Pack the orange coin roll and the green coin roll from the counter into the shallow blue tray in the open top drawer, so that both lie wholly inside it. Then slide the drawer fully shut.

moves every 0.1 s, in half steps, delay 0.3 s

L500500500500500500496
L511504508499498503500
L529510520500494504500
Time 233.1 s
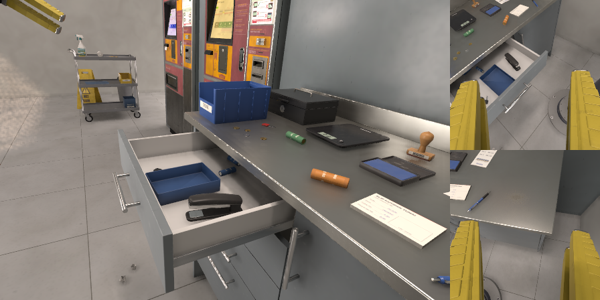C523 R580513234554566553559516421110e494512148 L403500395580556477472500404110e305537401

L556518531500488509500
L580526534498484513500
L592528527498482513500e547456561
L594526517500482512500e566466562
L593526508500482512500e584478561
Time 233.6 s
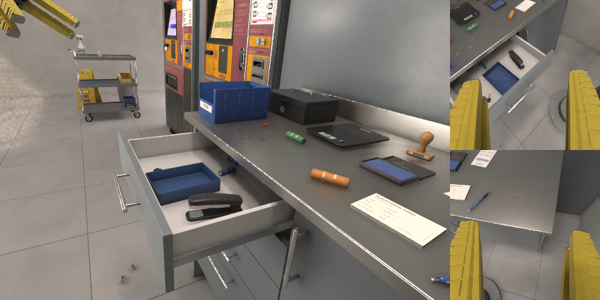C523 R580513234554566553559516420110e494512148 L409502399579559480476499403106e306533405

L595526498500482512500e610498556
L596528489499482514500e628506551
L598528479499482514500e637502546
L601530472499480514500e642496539
L600532466499478514500e646492530
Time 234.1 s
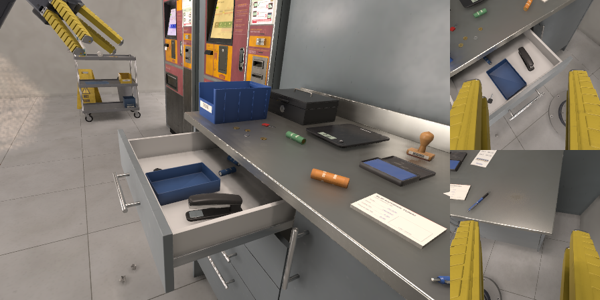C523 R580513234554566553558516420110e494512148 L436511402572569492493495400106e325525421

L599534464500478516500e646486521
L599534464498478517500e639468517
L599534464498478517500e628446517
L598536467499476519500e621430514
L597538470497476520500e621424505
